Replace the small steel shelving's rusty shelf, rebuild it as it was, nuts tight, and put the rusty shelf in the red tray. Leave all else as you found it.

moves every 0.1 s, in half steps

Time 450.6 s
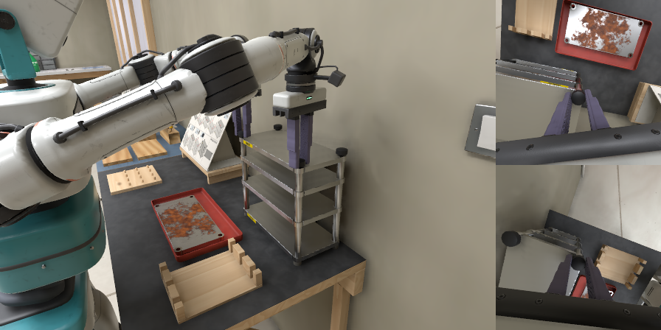C522 R527570417500600500423500436028e490510352 L492570483499600500426500567028e420516494

R501500497501512502500 L500498506501514497500
R503500497501514502500 L495500506501514497500
R506500500500514500500 L494500502500514500500
R505500503500514500500 L493498498501514502500
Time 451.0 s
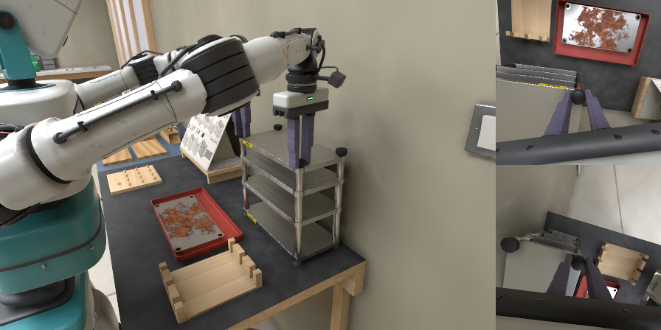C522 R528570417499600500419500442028e490510352 L492570484501600500431500573028e419517495

R502500506499514498500 L496498495501514502500
R500500508499514498500 L498498494500514500500
R499500504499514498500 L499498498500514500500
R499500503502516499500 L501498502500516500500
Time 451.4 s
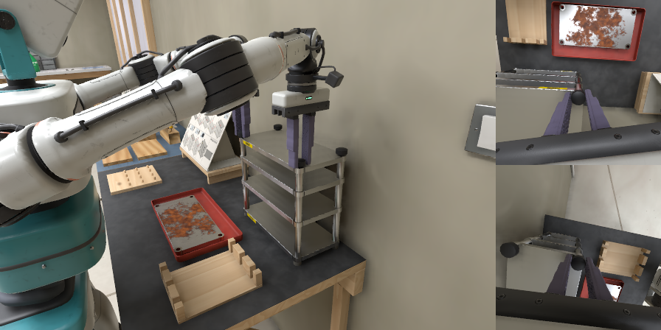C522 R527570417500600499414499449029e490510354 L492570483501600500437500578029e419517495

R500500500502528499500 L501498502500528500500
R500500500502538499500 L501498502500538500500
R501500502500528500500 L500500500500528500500
hold
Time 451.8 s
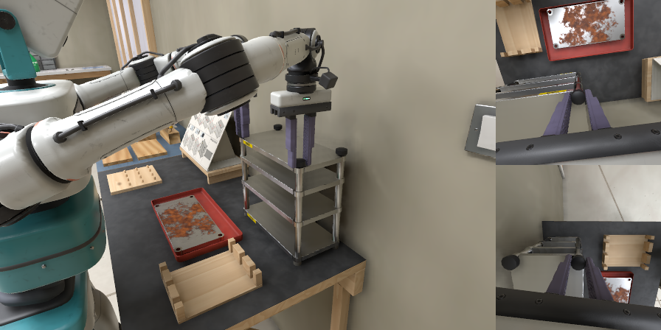C522 R527570417500600500406500467029e490510353 L492570483501600500453500589029e419517495

L498500501
hold
hold
hold
R500500500500502500510 L500500500501502502510
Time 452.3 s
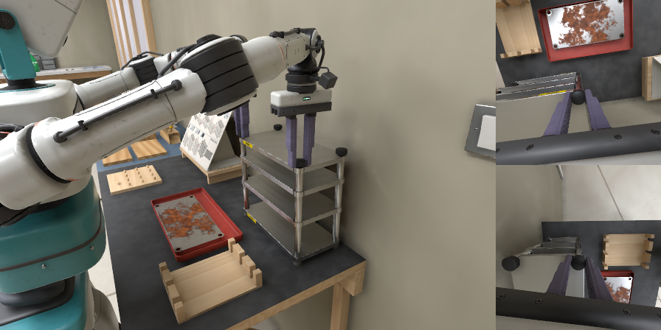C522 R527570417500600500405499468029e490510353 L492570483501600500454500589029e419517495

hold
hold
hold
L498500501500502500500
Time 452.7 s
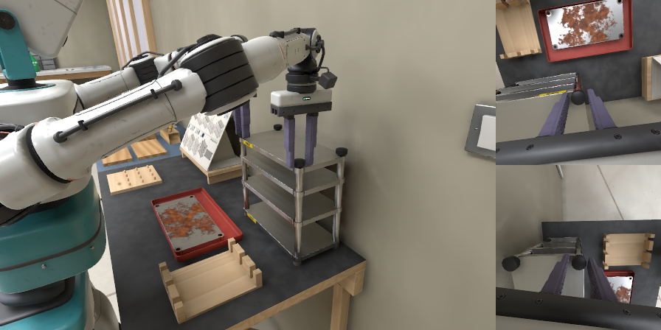C522 R527570417500600500405500468039e490510353 L492570484500600500454500589039e419517495

R500500500 L500500500
R500494500 L500494500
R500484500 L500484500
R500472500500500500508 L500472500500500500508
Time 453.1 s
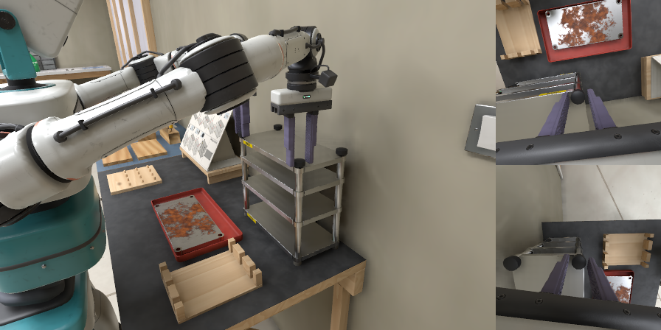C522 R527568417499600500405499468039e490510353 L492568484500600500455500589039e419517494

R500460500 L500462500
R500446500500500500523 L500446500500500500523
R500428500 L500426500
R500426500500500500508e477468526 L500424500500500500519e509458470
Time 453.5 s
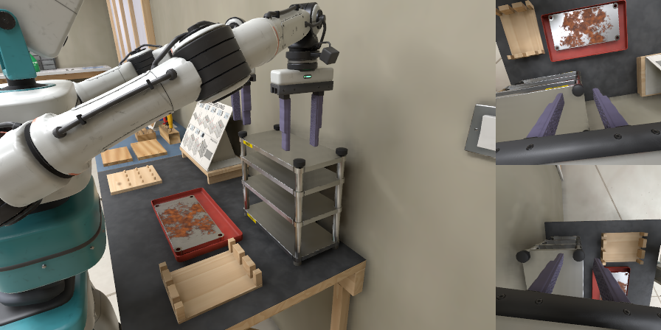C522 R528556417499600500405499469062e487505357 L492556484500600500455500589062e421511491

R500440500e477472526 L500440500e508464472
R500462500e484486517 L500462500
R500484500
hold
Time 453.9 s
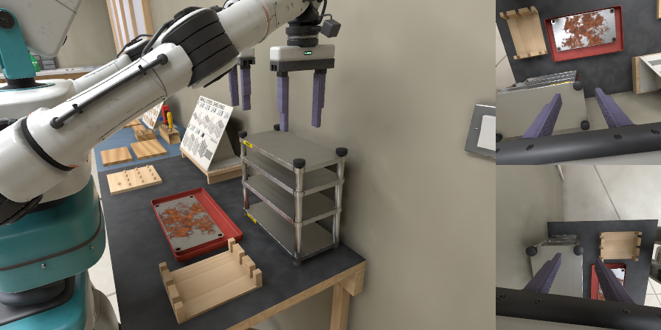C522 R527547417499600500405499468070e483502361 L492547483500600500455500589070e422506487

L500500500
hold
hold
R500502500
R500504500 L502502499
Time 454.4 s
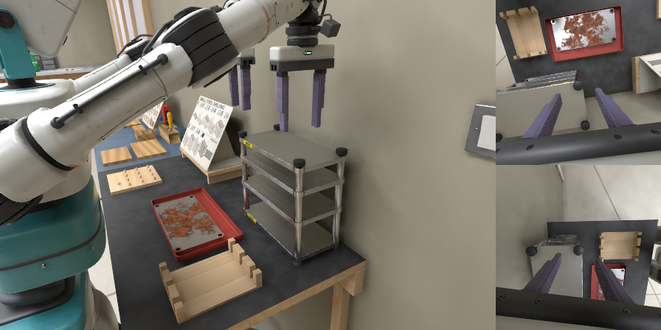C522 R527547417499600500405499468070e483502361 L492547483500600500455500589070e422506487

hold
hold
hold
hold
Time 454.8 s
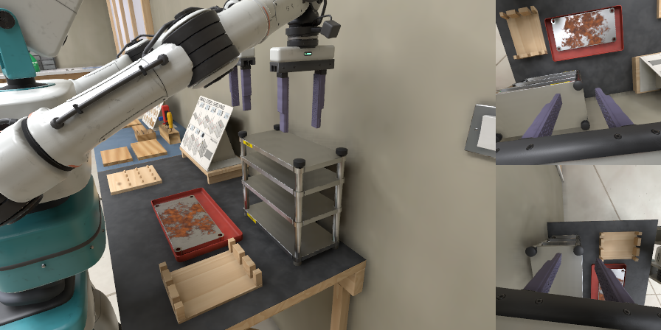C522 R527547417499600500405499468070e484502361 L492547483500600500455500589070e422506486

hold
hold
hold
hold
